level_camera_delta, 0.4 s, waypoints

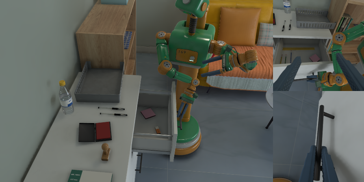R 270 1058 1088, -38 75 -54, -91 -40 9, 12. L 351 690 1061, -80 50 32, 21 -27 94, 80. Camera 1136, 0 62 78, 100 0 0

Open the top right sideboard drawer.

R520500495499499499488 L499500499
